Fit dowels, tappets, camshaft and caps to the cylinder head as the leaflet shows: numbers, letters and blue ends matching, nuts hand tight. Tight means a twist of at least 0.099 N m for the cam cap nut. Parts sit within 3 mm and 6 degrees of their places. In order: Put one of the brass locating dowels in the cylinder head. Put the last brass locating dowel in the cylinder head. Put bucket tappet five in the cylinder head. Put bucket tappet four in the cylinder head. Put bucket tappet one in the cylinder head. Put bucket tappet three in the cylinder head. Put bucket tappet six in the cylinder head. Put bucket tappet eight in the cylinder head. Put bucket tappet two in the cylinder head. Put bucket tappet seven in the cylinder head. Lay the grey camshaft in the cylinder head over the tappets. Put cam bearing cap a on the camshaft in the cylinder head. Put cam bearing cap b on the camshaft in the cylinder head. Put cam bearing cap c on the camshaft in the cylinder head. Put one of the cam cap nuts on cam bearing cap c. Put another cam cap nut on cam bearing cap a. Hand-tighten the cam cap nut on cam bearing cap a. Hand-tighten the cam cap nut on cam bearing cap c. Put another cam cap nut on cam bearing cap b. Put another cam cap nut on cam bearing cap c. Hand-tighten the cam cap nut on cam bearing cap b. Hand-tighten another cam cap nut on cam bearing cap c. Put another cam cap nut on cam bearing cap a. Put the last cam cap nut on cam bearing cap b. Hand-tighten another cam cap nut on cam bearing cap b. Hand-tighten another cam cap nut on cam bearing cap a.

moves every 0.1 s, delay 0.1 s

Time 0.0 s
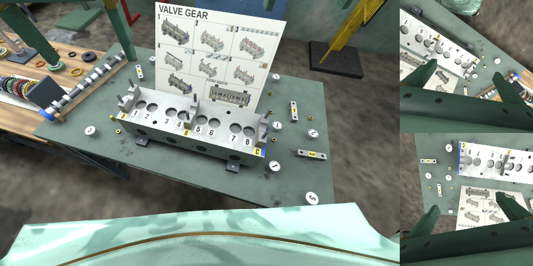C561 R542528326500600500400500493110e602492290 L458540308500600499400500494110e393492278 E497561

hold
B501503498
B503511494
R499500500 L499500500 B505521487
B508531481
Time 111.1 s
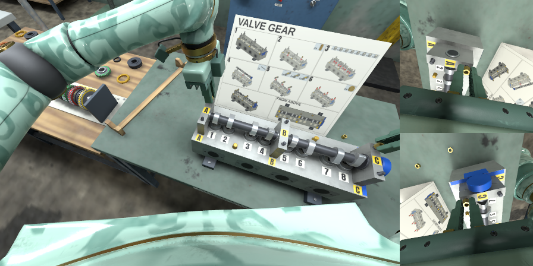C561 R604582291480598507466499406012e636529218 L507583325520598493535499594012e429545307 E497561

hold
hold
hold
hold
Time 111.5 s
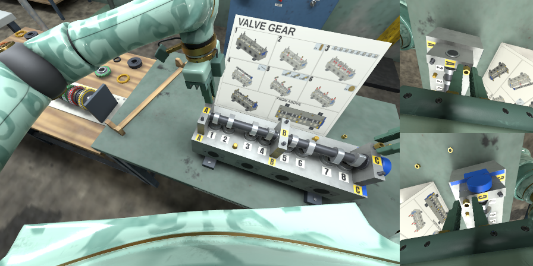C561 R604582291480598507466499406022e636529218 L507583325520598493535499594022e429545307 E497561

R499500499499500497500 L500499499501500503500
R499500499498500492500 L500499499503500508500
R500501500496500489500 L500500499504500512500
R501501500496500488500 L500500499505500514500e520484503
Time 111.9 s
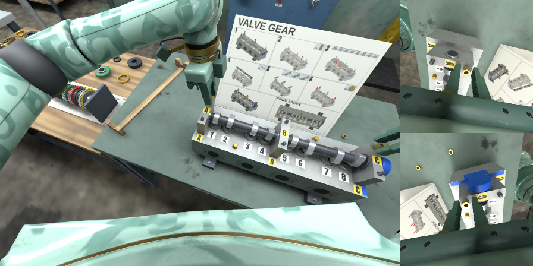C561 R603582290486599505466500406022e637528220 L507584325515599495535500594022e432542307 E497561

R500500500497487490500 L500500500503487511500
R499499499499465495500 L500500499501465505500
R499499499500449498500e500498504 L500499499500450501500
R500500499501444500500 L500499499500445500500
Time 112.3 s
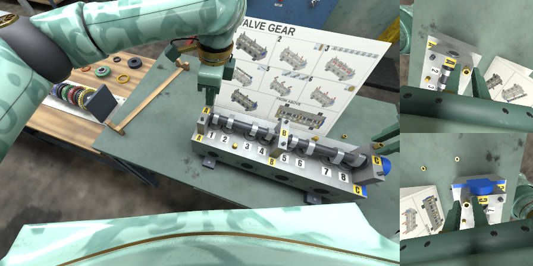C561 R603583291499600500488500401022e638527226 L507584325500600500512500599022e437535308 E497561

R500500500501444500500 L500499500500444499500
R500499500501444500500 L500499500500444499500
R499499499500444500500e500498500 L500499500499444499500e500481498
R500500499500444500500 L500499499499444499500
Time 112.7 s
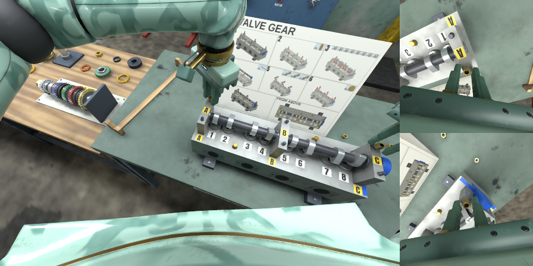C561 R604582290499600500566501425022e638525226 L507584325500600501435499576022e437525308 E497561

R500500500500444500500 L500499499500444500500
R500500500501444500500 L500499499500444500500
R500499500501444501500e499497499 L500499500500456499500
R500499499500444501500 L500500500500478499500
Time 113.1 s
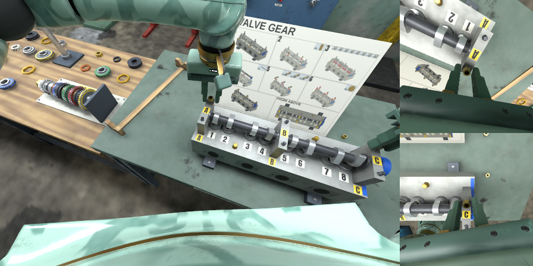C561 R604583291499600500600501498022e638523226 L507584325499600500400499503022e439516307 E497561

R500499500500443500500 L500500499499495500478
R500500500501443500500
R500500499501444500500e499497500 L500499500500513500500
R500500499500444500500 L500499500501534500500
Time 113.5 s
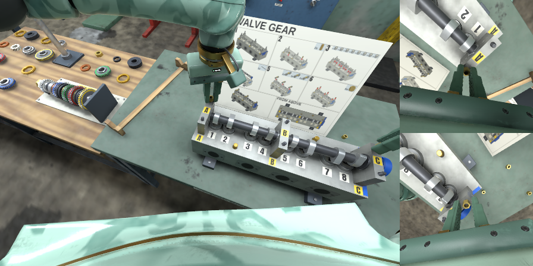C561 R604582291499600500568500573022e637521226 L507584325500600499401500483012e439514306 E497561

R500499500500444500500 L500499500500550500500
R500500500500444500500e499496500 L501499500500555500500e497524503
R500500499500444500500 L501499500500555500500
R500499499500444501500 L501499500500555500500
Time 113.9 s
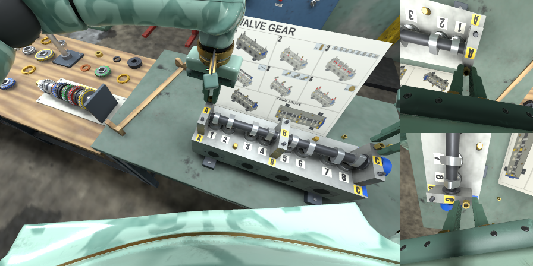C561 R604582291499600500491500600022e637519226 L507584325499600500411500545012e438521308 E497561

R500499499500456501500 L501499500500556499500
R500500500501478500500 L501499500500556499500
R500500500500494500478 L501499500500556500500
R500500499500500500500 L501499499501556500500e502523500
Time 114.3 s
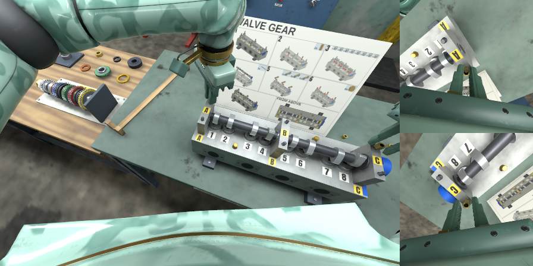C561 R604582291499600500436499577022e637517226 L507584325500600499471500596012e437530308 E497561

R500500499500513500500e501505499 L501499499501556499500
R500500500500534500500 L501499499500556499500
R500500500500549500500 L501499499500556500500
R500500500500553500500 L501499499500555500500
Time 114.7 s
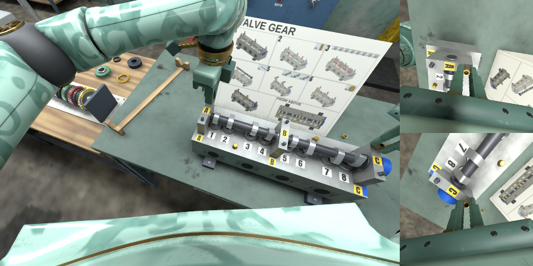C561 R604582290499600500454499589012e637518226 L507584325500600500551500586012e438539308 E497561

R500500500500554500500e501507500 L501499498500555500500e505521497
R500500500500554500500 L500499498500556500500
R500500499500554500500 L500499498500556500500
R500499499500554499500 L500499498500555500500e503512497
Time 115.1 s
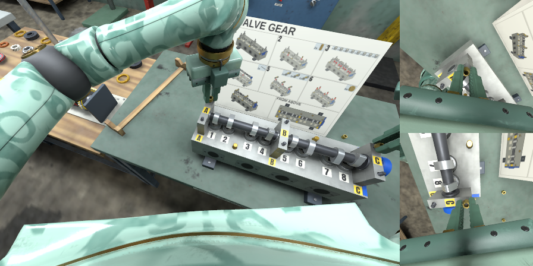C561 R603582290499600500532500595012e637520226 L507584325499600500598500522012e440547307 E497561

R500499499499554500500 L500499498500555500500e501503499
R500499500499553500500 L500499498500556500500e499499500
R500499500500554500500 L499499498500556500500e499499500
R500499500500554499500 L499499498500556500500e500501500
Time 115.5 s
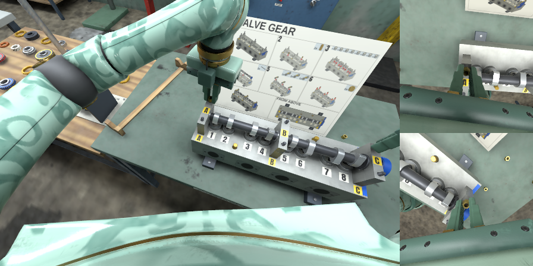C561 R604583290499600500590501543012e637522226 L508584325500600500583500444012e441550306 E497561

R500499499500554499500 L499499498500556500500e501499501
R500499499500554500500 L499499499500556501500e500500500
R500499499500554500500 L499499499500543501500
R500499500499554500500e501506501 L498499499500521500500
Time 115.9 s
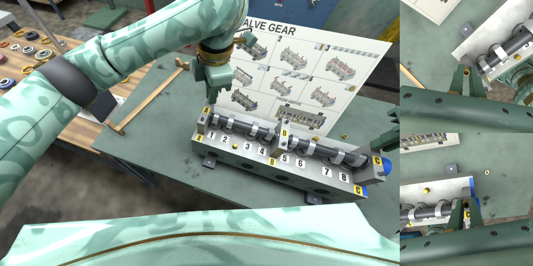C561 R604583290499600500594501465012e638524226 L508584325500600500514500401012e441550306 E497561

R500499500499553500500 L498499499500506500510
R500499500500553499500
R500499500500554499500 L499499499500488500500
R499499500499554500500e501506501 L500500500500466500500
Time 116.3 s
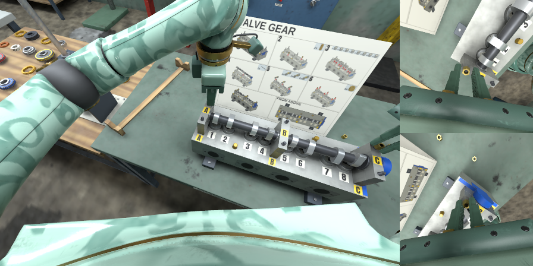C561 R604582291499600500540501408012e638526226 L507584325500600500495500400022e441551306 E497561

R499499500499554500500 L500499500499451500500
R499499500500554500500 L500499500499446500500
R499499500500554500500 L500499500500446500500
R500499500499554500500e500506500 L500499500500446500500e496483502
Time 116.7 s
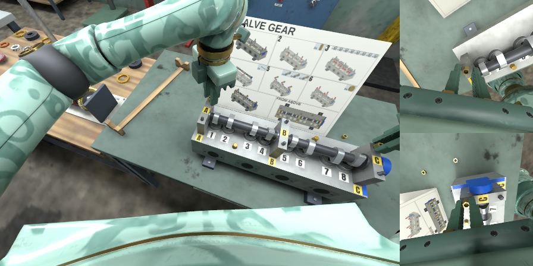C561 R604583291499600500462500408012e638527226 L507584325500600500555500417022e439544308 E497561

R500499500499554500500 L500499500500446499500
R499499500500554500500 L499499500500446500500
R499499500500542500500 L499499499500458500500
R500499500500520500500 L500500499500480500500
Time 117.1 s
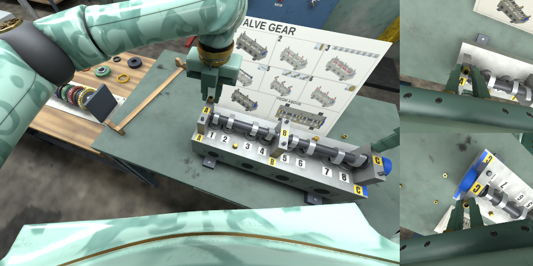C561 R604582290499600500407499463012e638529226 L507584325500600500598500482022e438536308 E497561

R500499500500505500500 L500500500
L500499500500500500500
hold
hold
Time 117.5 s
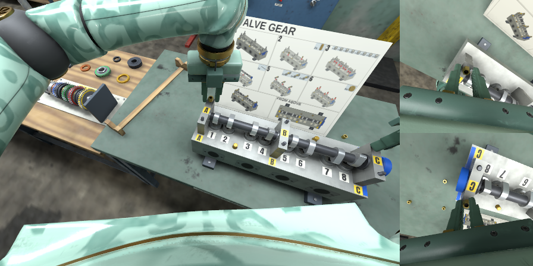C561 R604582290499600500402499481012e638529226 L507584325500600500600500500022e437534308 E497561

L500500500500478500500
R500499500500500500510 L500500499500455499500
L500499499500447499500
R499499500500496500500 L500499500499447500500
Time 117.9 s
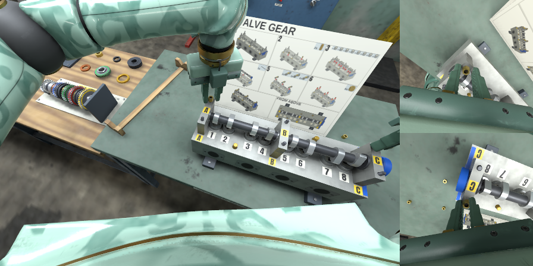C561 R604582290499600500402499481023e638529226 L508584325500600500595500532022e437531308 E497561

R499499499500477500500 L500499500499446500500
R500500499500457500500e500499500 L500499500500446500500
R500500499501448500500 L500499499500446500500
R500499500501447500500 L500499499500446499500
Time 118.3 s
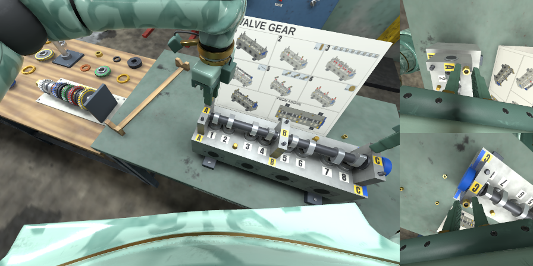C561 R604582290499600500413499450022e638529226 L508584325500600500543500590022e438522308 E497561

R500499499500446500500 L500499499500446499500
R500500500500446500500e500497501 L500499500500446500500
R500500500500446500500 L500499500499446500500
R500499499501446500500 L500499499499446499500
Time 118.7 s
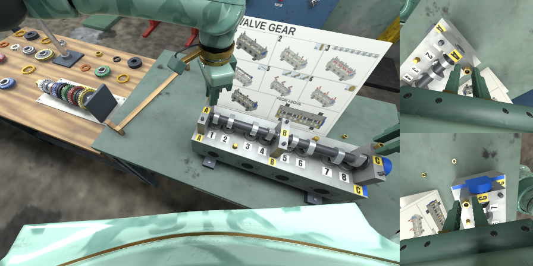C561 R604582290499600500475500403022e638527226 L508584325500600500464500593022e440513306 E497561

R499499499501446500500e499497500 L500500499500446499500
R499499500501446500500 L500499499500447500500
R500500500500446500500 L500499500500447500500
R501500499500446500500 L500499500500446500500
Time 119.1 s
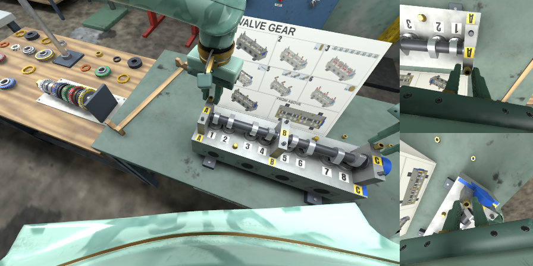C561 R603582291499600501553501415022e638526226 L508584325500600500408500539022e443505304 E497561

R500499499500446500500e500498499 L500499499500446499500
R500499500501446500500 L500499499500450499500e504492496
R499500500501446501500 L500500500500469500500
R499500500500446500500 L499501500500489500478
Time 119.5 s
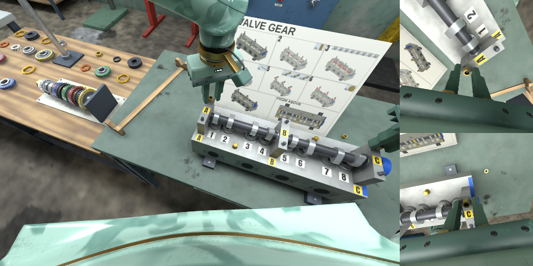C561 R604582291499600500598501479022e638524226 L508584325500600500407500463022e446498301 E497561

R500499500500446500500
R500499499500446500500e500498499 L500499499500504500500
R500499499501446500500 L501499500500522500500
R500500500501446501500 L501499500500542500500
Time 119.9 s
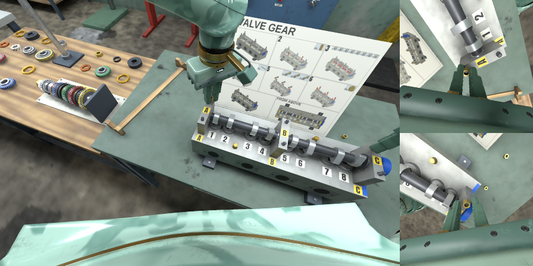C561 R604582290499600500583501556022e638522226 L507584325499600500411500455012e447498301 E497561

R500500500500446500500 L501499500500553500500
R500500499500446500500e500497501 L501499500500555500500
R500499499500446500500 L501499500500555500500
R501500500500446500500 L501499500500555500500
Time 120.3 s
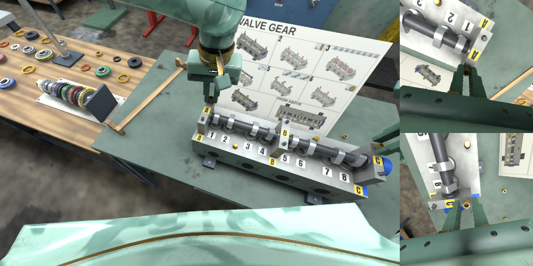C561 R604582290499600500517500599022e637520226 L507584325499600500403499523012e442506304 E497561

R501500500500446500500 L501499500500555500500
R500500499500449501500e499496500 L502499500500555500500
R500500499500468501500 L502499500500555499500
R500500500500489500478 L502499500500555499500
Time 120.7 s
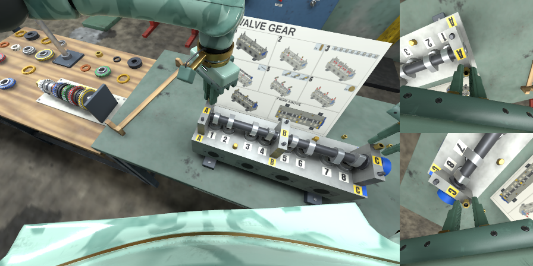C561 R604583290499600500442500581022e637518227 L507584325499600500449500586012e439515307 E497561

L502499499500555500500
R500501499500504500500 L502499499500555500500
R500501500501522500500 L502499499500555499500
R500501500500542500500e501505500 L502499499500555499500
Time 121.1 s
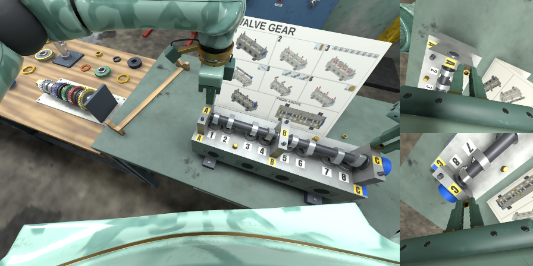C561 R604582290499600500435500576012e637518227 L507584325499600500527500596012e438524308 E497561

R500500500500553500500 L502499498500555499500
R500500500500555500500 L502499498500555500500
R500500500500555500500e501507499 L501499498500555500500
R500500500500555500500 L501499498500555499500
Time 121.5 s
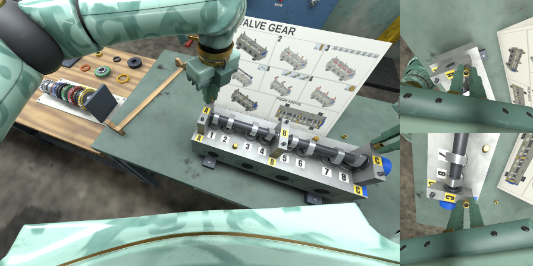C561 R604582290499600500499500600012e637519226 L507584325499600500588501547012e437532308 E497561

R500500500500555500500 L501499498500555499500
R500500499500555499500 L500499498500555500500
R500500499500555499500e501506500 L500499498500556500500
R500500499500555500500 L500499498499556500500
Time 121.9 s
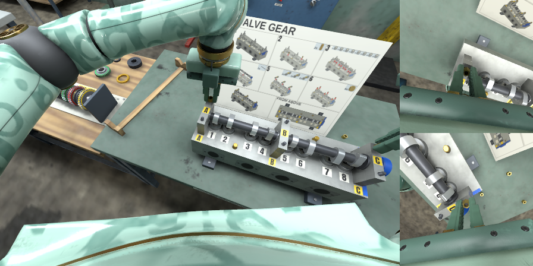C561 R604582290499600500572501570012e637521226 L507584325500600500595500470012e438540308 E497561

R500500500500555500500 L499499498500555500500
R500500500499555500500 L499499498500555500500e506520497
R500500499499554500500 L499499498500555500500
R500500499500554499500 L498499498500551500500e503509498
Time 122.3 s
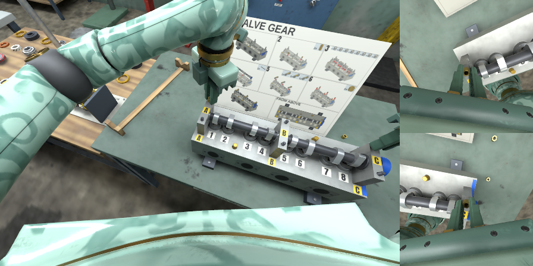C561 R603583290498600500600502496012e637523226 L508584325500600500544500410012e440548307 E497561

R500500499500554499500 L498499499500533500500
R500500500499554500500e501507501 L498499499500513501510
R500500500499554500500
R500500500500554499500 L498499499500496500500
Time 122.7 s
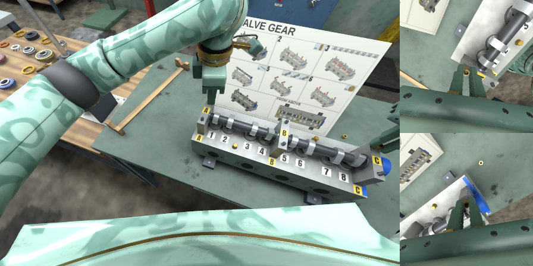C561 R604583290499600500566501425012e638525226 L508584325500600500496500400012e441551306 E497561

R499500500500554499500 L499499500499477500500
R499500500499554500500e501506501 L500500500499458500500
R499500500499554500500 L500499500500448500500
R499500500500554500500 L500499500500446500500
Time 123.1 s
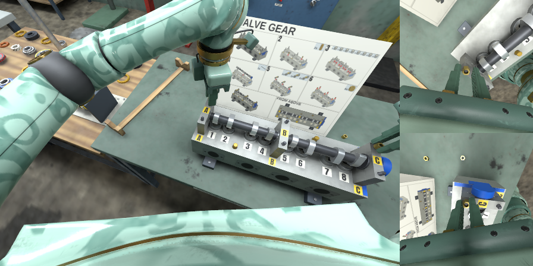C561 R604583290499600500492500400012e638527226 L507584325500600500528500404022e440547307 E497561

R499500500500554500500 L500499500500446500500e496483502
R500500500500554500500 L500500500500446500500
R500500500500554500500e500508501 L499500499500446499500
R500500500500551500500 L499499500500450499500
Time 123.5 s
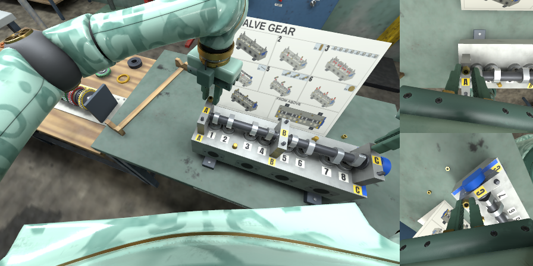C561 R604583291499600500423500437012e638528226 L508584325499600500589500453022e438540308 E497561

R499500500500532501500 L500499500500469500500
R499499500500512501500 L501499500500489500500
hold
hold
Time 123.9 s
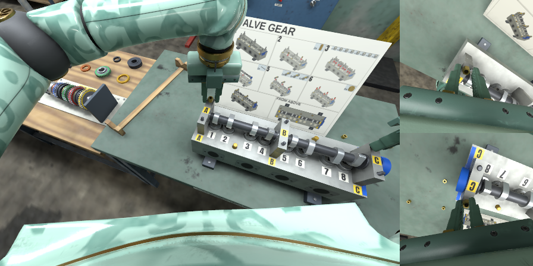C561 R604583291499600500402499481012e638530226 L507584325500600500600500500022e437534308 E497561

L499500499499478500500
R500499500500499500510 L499500499499455500500
L500499500500446500500
R500500500500496500500 L500499500500446500500
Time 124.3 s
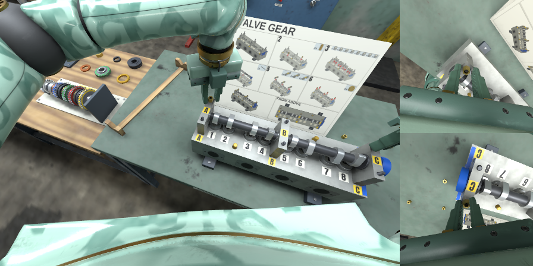C561 R604583291499600500402499480023e638530227 L507584325500600499595500532022e437531308 E497561

R500500499500478500500 L500499500500446500500
R499500499500458500500 L500499500500447500500
R499499499501448500500 L500499499500446499500
R500499500501446501500 L500499499500446499500
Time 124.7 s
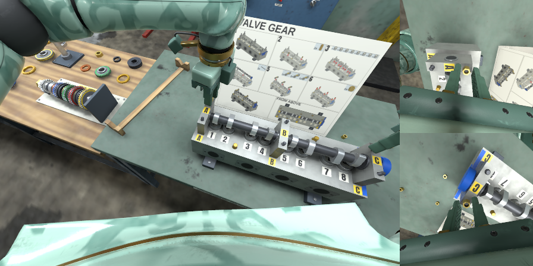C561 R604583291499600500413499451022e638529227 L508584325500600500543500590022e438522308 E497561

R500499500500446500500e500497501 L500499499500446500500
R500500500500446500500 L500499500499446500500
R500500499501446500500 L500499500499446499500
R500499499501446500500e499498500 L500499500500446499500
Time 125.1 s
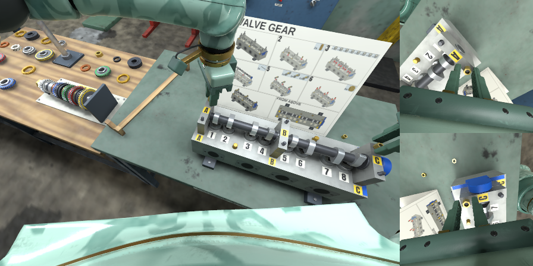C561 R604583291499600500475500403022e638527227 L507584325500600500464500593022e439514306 E497561

R500499499501446500500 L500499499500447500500
R500500500500446500500 L500499499500447500500
R500500500500446500500 L500499500500446500500
R499499500501446500500e499497501 L500499500500446500500
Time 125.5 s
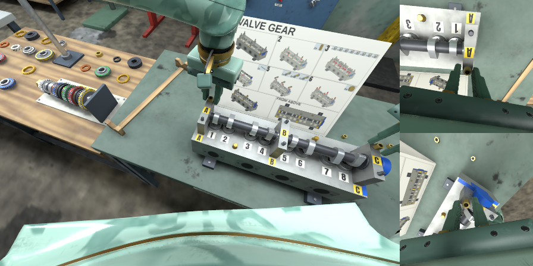C561 R604583291499600500553501415022e638526226 L508584325500600500408500540022e443505304 E497561

R500499499501446500500 L500499500500446499500e507487494
R500500499501445500500 L500499499500450499500
R500500500500446500500 L499500499500469499500
R500499500500446500500e500497500 L500501499500489500478
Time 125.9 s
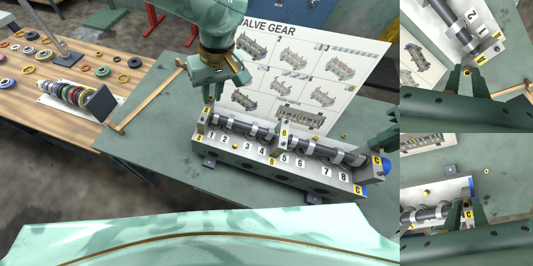C561 R604583290499600500598501480022e638524226 L508584325500600500407500463022e446499301 E497561

R499499500500446501500
R499500499501446501500 L500499500500504500500
R500500500501446500500 L500499500500523500500
R501499500501446500500e499498501 L500499500500543500500
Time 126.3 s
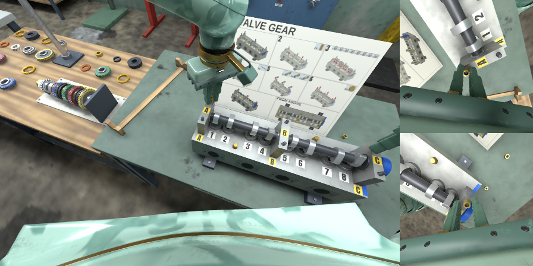C561 R603583290499600500583501556022e637522226 L507584325500600500411500455012e447498300 E497561

R500499500500446500500 L500499501500552500500
R500500499500446500500 L501499501500554500500
R500500499500446500500 L501499501500555500500
R500500500500446500500e500497501 L501499501500555499500
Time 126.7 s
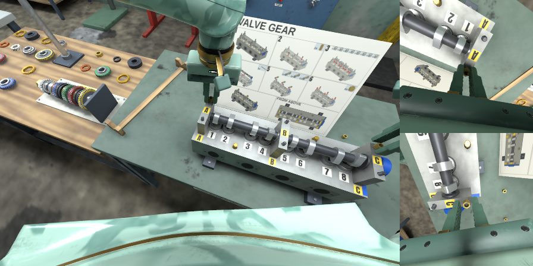C561 R604583290499600500517500599022e637520227 L507584325499600500403499523012e443506304 E497561

R501500500500446500500 L502499501500555499500
R501500500501449501500 L502499500500555500500
R500500499500468501500 L502499500501555499500
R500500499500489500478 L502499500500555499500
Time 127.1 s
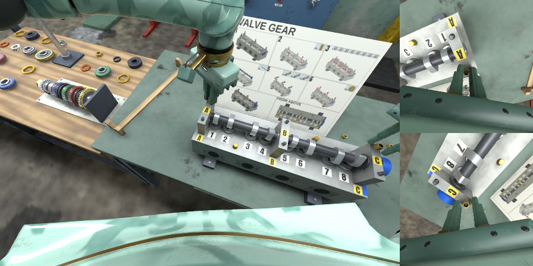C561 R604583291499600500442499581022e637518226 L507584325499600500449500586012e439515307 E497561

L502499500500555499500
R501501499500504500500 L502499499500555499500
R500500500500522500500e501505500 L503499499500555499500
R500500500500543500500 L502499499500555500500
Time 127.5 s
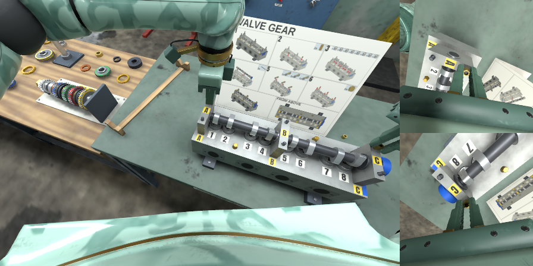C561 R604583290499600500435499576012e637517226 L507585325499600500527500596012e437524308 E497561

R500500500500553500500 L502499498500555500500
R500500500500554500500 L502499498500555499500
R500500500500554500500e501507500 L502499498500555499500
R500500500500554500500 L501499497500555499500
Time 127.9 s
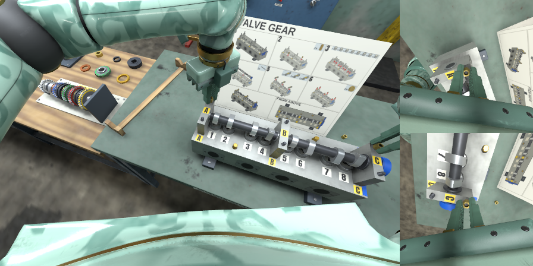C561 R603583290499600500500500600012e637519226 L507585326499600500588501547012e437532308 E497561

R500500499500554500500 L501499497500555500500
R500500499499554500500 L500499497500555500500
R500500499499554500500e501507501 L500499497499555500500e504522498
R500500499500554499500 L499499497499555500500
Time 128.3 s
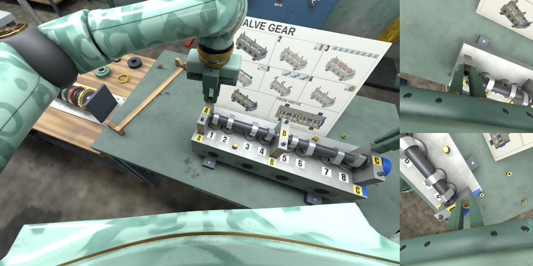C561 R603583290499600500572501569012e637521226 L507585326500600501595500469012e438540308 E497561

R500500499500554499500 L499499497500555500500
R500500499499554500500 L499499498500555500500
R500500499499555500500e501506500 L498499498500555500500
R500500499500555499500 L498499498500551500500e503510498
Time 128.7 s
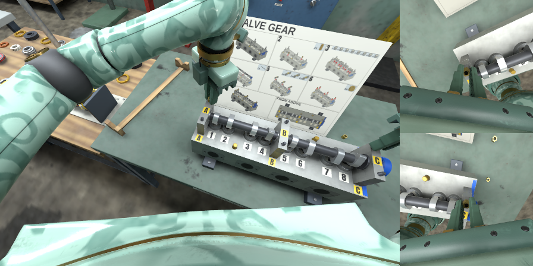C561 R603583290499600500600501496012e637523226 L508584325500600500544500410012e440548307 E497561

R500500499500554499500 L498499499500533501500
R499500499499554500500 L498499499500513501510
R499500499499554500500
R499500499499554500500 L498499499500496500500
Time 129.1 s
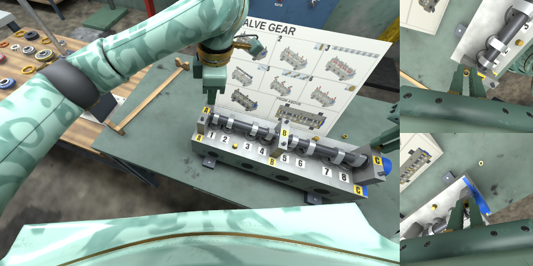C561 R604583291499600500566501425012e638525226 L508584325500600500496500400022e441551306 E497561

R499500499499554500500e501507500 L499500500500477500500
R499500499499554500500 L500500500500458500500
R499500500500554500500 L500499500500448500500
R499500500500554500500 L499499500499446500500
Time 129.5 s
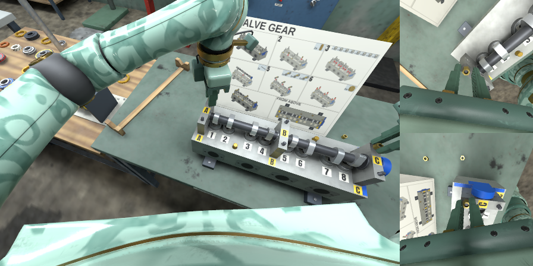C561 R604583290499600500492500400012e638527226 L508584325500600500528500404022e440548307 E497561

R499500500499554500500 L499499500499446499500
R499500500499554500500e500507501 L500499500500446499500e496484502
R499500500500554500500 L500499499500446500500
R499500500500550500500 L500499499500450500500
